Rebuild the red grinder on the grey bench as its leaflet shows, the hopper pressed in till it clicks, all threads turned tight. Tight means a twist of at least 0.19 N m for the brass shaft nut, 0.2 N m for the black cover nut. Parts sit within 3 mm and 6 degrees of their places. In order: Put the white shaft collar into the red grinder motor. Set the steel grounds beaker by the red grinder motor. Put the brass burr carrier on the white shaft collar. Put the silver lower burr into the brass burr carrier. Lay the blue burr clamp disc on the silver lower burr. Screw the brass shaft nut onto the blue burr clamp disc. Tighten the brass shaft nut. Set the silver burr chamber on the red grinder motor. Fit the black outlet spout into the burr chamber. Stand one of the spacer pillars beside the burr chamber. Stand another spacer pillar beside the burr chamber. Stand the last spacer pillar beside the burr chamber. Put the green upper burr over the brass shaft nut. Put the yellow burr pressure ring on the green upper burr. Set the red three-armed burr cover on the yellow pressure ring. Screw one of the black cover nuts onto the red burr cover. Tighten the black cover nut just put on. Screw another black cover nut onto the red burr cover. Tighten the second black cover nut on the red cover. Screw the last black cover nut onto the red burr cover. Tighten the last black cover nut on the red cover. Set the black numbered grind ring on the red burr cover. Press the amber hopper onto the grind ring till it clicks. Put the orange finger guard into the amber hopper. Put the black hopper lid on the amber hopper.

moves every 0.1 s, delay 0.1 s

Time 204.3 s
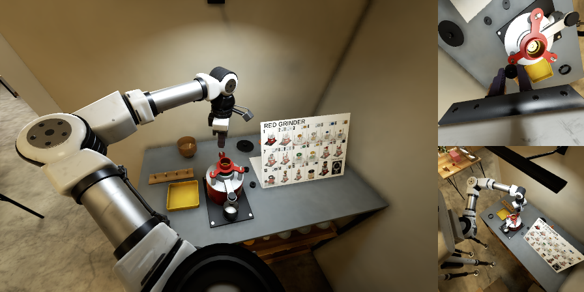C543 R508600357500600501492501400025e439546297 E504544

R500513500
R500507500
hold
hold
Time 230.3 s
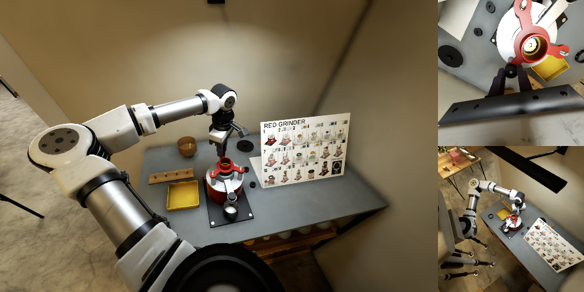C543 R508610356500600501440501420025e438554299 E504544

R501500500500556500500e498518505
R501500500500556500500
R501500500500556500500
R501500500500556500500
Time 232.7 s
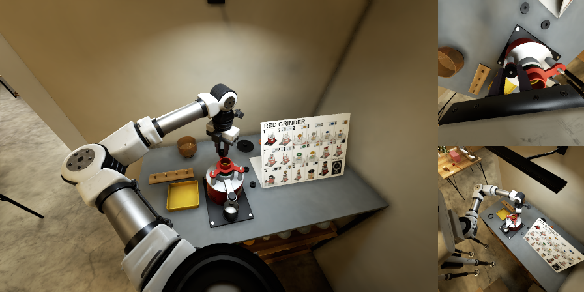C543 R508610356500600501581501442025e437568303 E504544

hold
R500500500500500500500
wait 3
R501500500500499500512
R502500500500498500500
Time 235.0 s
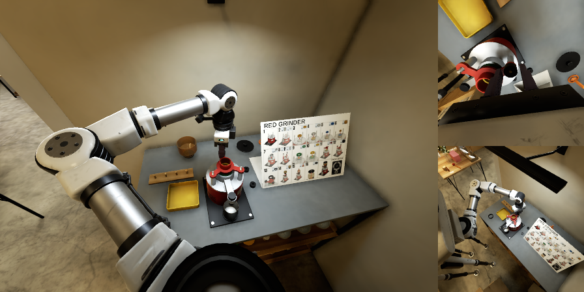C543 R508610356500600501489499599037e438552299 E504544

R500499500500444499500
R500499500500444500500e500498499
R500500500500444500500e499502500
R500501500500444500500e500498499
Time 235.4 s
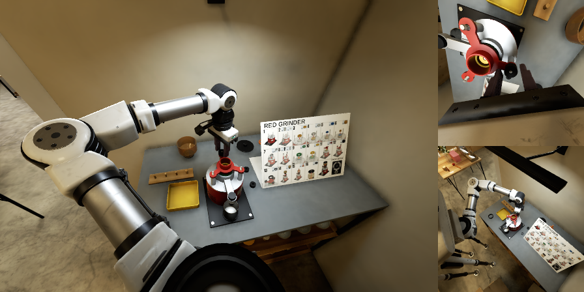C543 R508610356500600500419500559037e439550298 E504544

R500500500500443500500e499501500
R501499500500443500500
R500500500500444500500e500501500
R500500500500444500500e499503500
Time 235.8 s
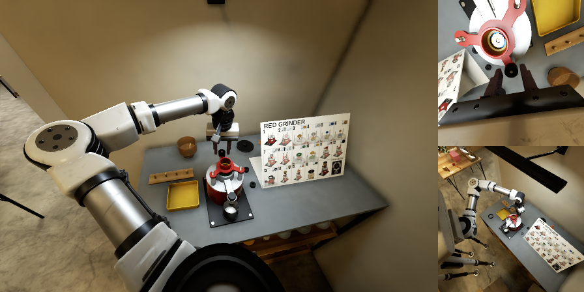C543 R508610356500600501402500481037e439549298 E504544

R500500500500444500500
R500500500500444500500e500501501
R500500499500443500500e499502500
R500500500500447500500
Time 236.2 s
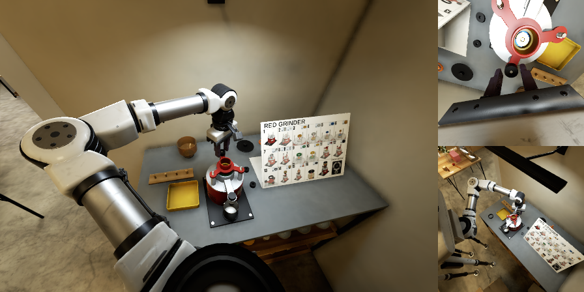C543 R508610356501600501447501415037e438550298 E504544

R499500500500466500500
R500499500
R500500500
hold
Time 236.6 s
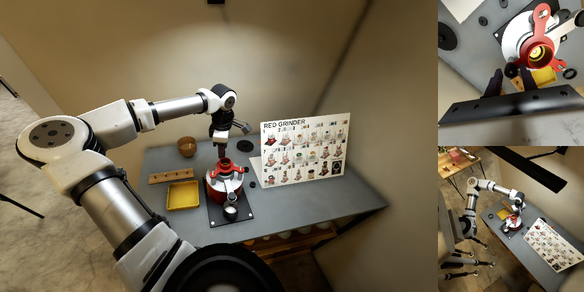C543 R508610356501600501485501401037e439547297 E504544

R500500500500500500463
hold
R500500500500501500500
R500500500500503500500
R500500500500506500500
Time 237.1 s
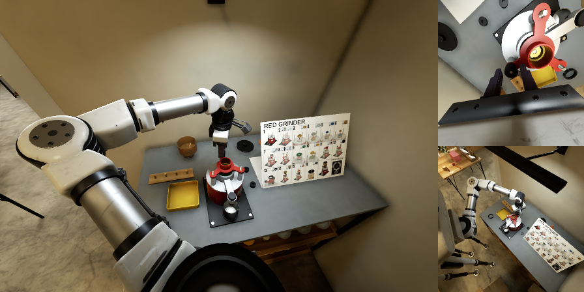C543 R508610356501600501483501401027e439547297 E504544

R500500500500515500500
R500500500500525500500
R500500500500538500500
R500500500500549500500e497517505
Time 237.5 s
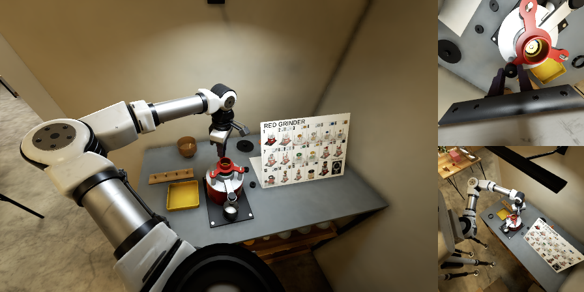C543 R508610356501600501458501409027e439549298 E504544

R501500500500554500500
R501500501500555500500
R501500501500555500500
R501500501500555500500
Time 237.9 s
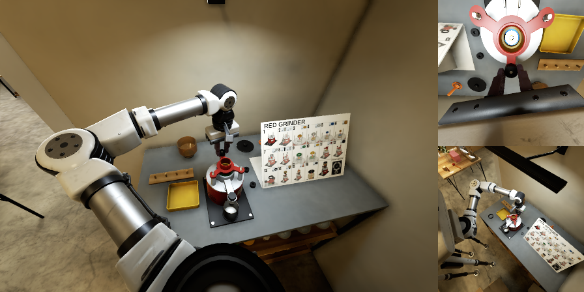C543 R508610356501600500403501475027e437557300 E504544

R501500501500555500500
R501500501501555500500
R501500501501555500500
R502500501500555500500e500514504
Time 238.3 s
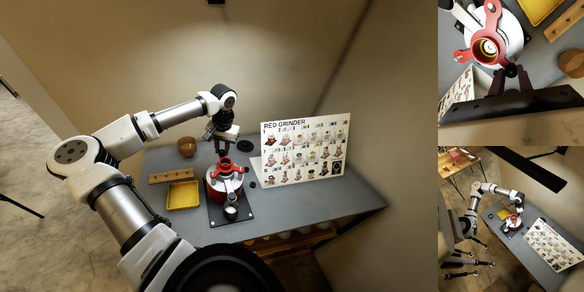C543 R508610356500600500415500552027e437562301 E504544

R502500501500555500500
R502500501500555499500
R502500500500555499500
R502500500500553499500e500496499
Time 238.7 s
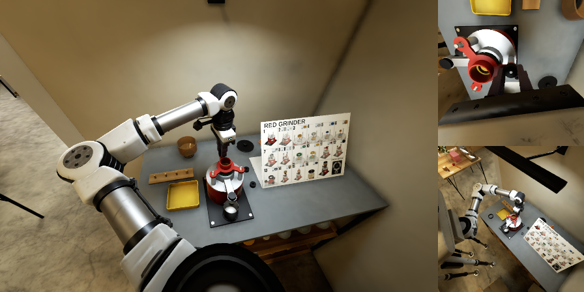C543 R508610356500600500478499598027e437567303 E504544

R502500500500546499500
R502500500500538499500
R502500500500530499500
R502500500500524499500
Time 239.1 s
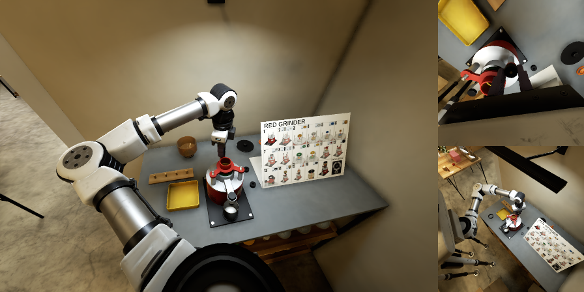C543 R508610356500600501534499594027e437566302 E504544

R502500500500519500500
R502500500500516500500
R502500500500511500500
R502500500500507499500
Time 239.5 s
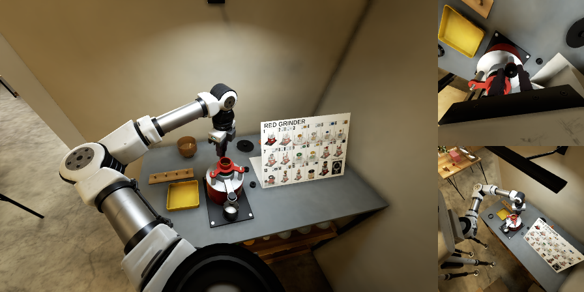C543 R508610356500600501554500584027e437567303 E504544

R502500500500505499500
R502500500500504500500
R502500500500504500500
R502500500500504500500
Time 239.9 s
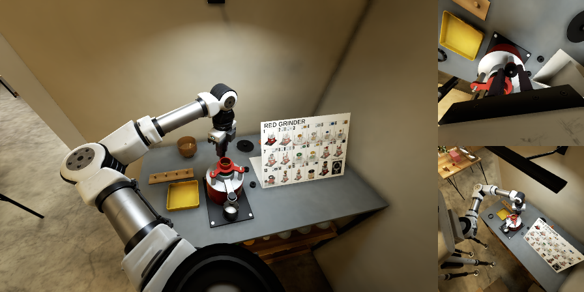C543 R508610356500600501559500581027e437568303 E504544

R501500500500503499500
R501500500500503499500
R501500500500503500500
R501500501500503500500
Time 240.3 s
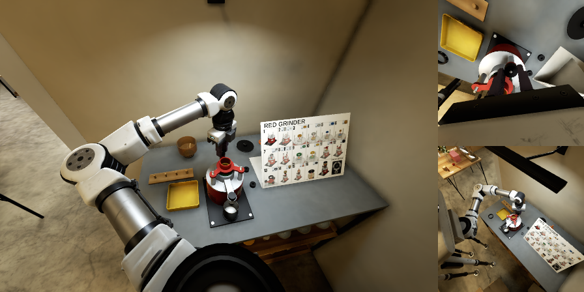C543 R508610356500600501562500579027e437568303 E504544

R501500501500503500500
R501500501500503500500
hold
hold
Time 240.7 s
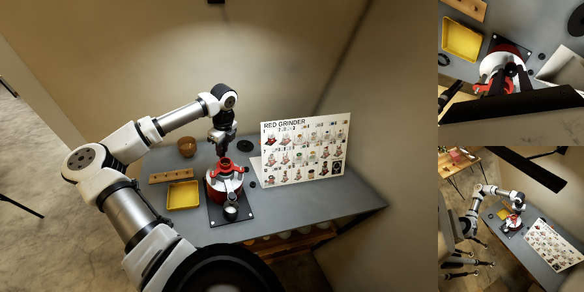C543 R508610356500600500564500577027e437568303 E504544

R501500501501504499500
R501500501501508499500
R501500501500510500500e500494499
R501500501500509500500
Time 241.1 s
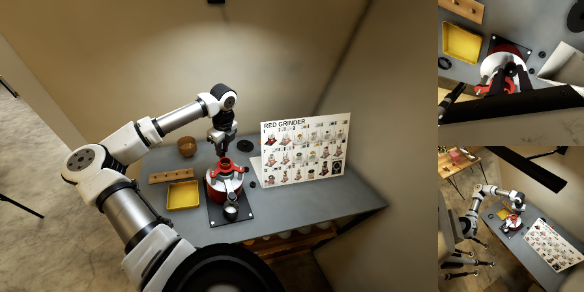C543 R508610356500600500571500571027e437567303 E504544

R500500501500506500500e500494499
hold
hold
hold
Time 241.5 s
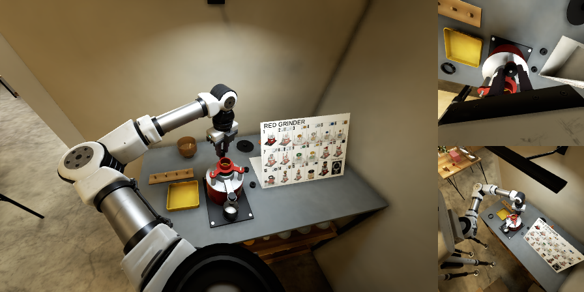C543 R508610356500600500574500567026e437566303 E504544

R501500501501505500500
R501500501501511500500
R501500501501514500500
R500500502500514500500
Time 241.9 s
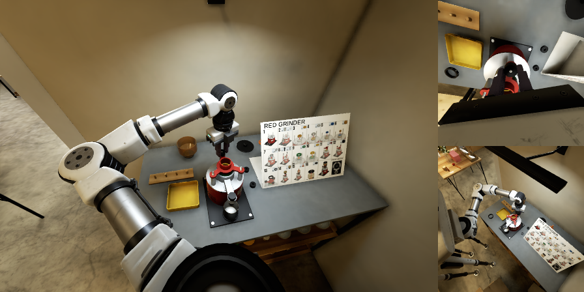C543 R508610356500600501582500557026e437567303 E504544

R501500502500514500500
R501500501500513500500
R501500501501509499500
hold
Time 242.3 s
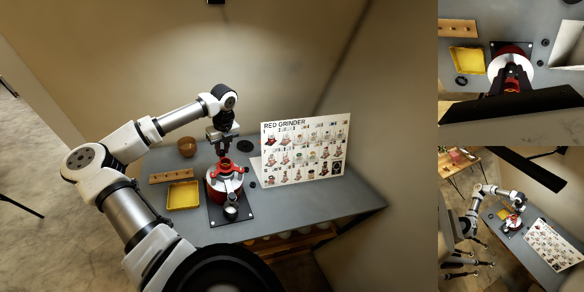C543 R508610356500600500590500543025e437568303 E504544

hold
R500500500500500500500
hold
hold
hold
R500500500500500500520
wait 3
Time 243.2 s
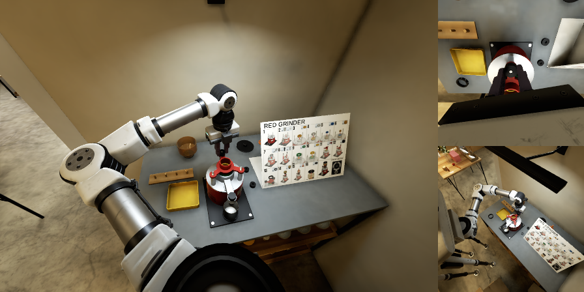C543 R508610356500600500590500543036e437568303 E504544

hold
hold
hold
R501495500500501500500e501490499
R501489501e502478497
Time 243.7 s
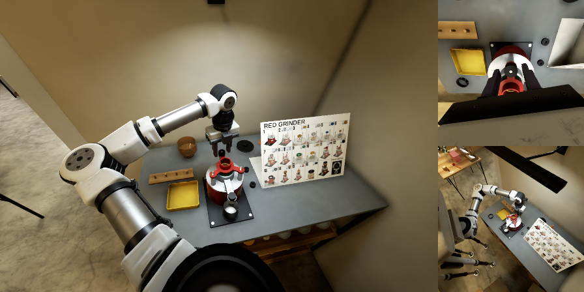C543 R508610356500600500590500543045e437568303 E504544

R501485502501496500500e503476497
R503485502501490500500
R504489503501483500500
R505495504501478501500
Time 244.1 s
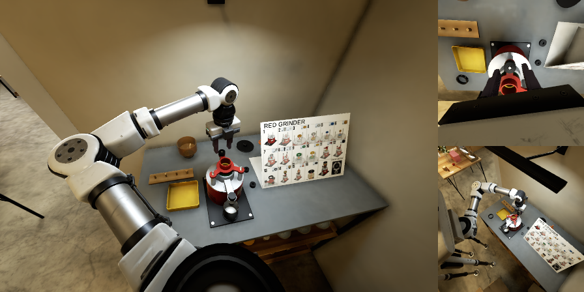C543 R509604357500600501586499551045e438558302 E504544

R507497504501470502500
R509497505502463502500
R510496506502459502500
R510496506501458502500e513491510
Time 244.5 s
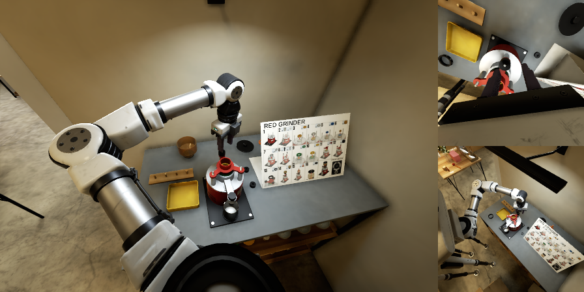C543 R512603358497600503554500584045e443552304 E504544

R509496506501458503500e514492511
R509496505501458503500
R510495505501457503500
R510496504500457503500
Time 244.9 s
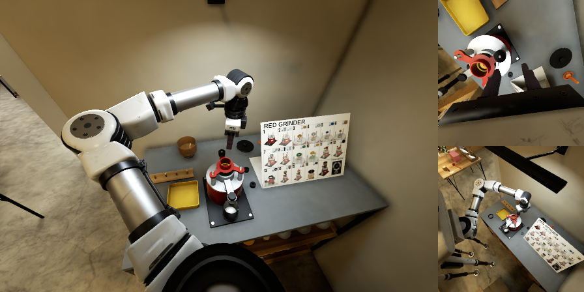C543 R516601361492600501503500600045e447549308 E504544

R510496505500458503500
R510496505499458502500
R511496504499457502500e514495508
R511496504499457502500e513497508
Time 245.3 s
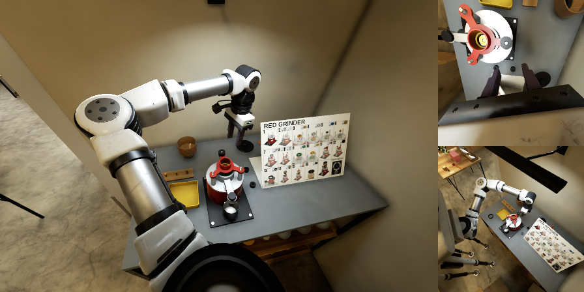C543 R520600363490599494444500583045e454543311 E504544

R512496505498458502500e512498508
R512496505498458501500e508506509
R512496504498458501500e506506507
R512497504498457501500
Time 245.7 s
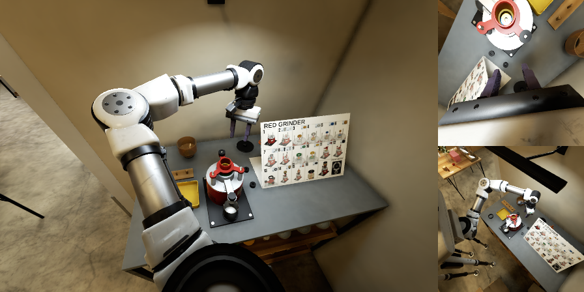C543 R525598364494599486406500534045e459543315 E504544

R513496505498457500500e505501504
R513496506498458500500e501507504
R513496506498458499500e500503502
R513496506498457499500e498505501
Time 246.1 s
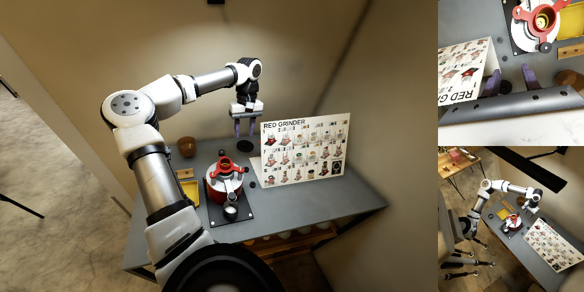C543 R530596366504598482404499473045e461545317 E504544

R513496506498457499500e496506500
R513497507499458498500e495505499
R511508507499463498500e493511500
R509523505499469498500e492515501
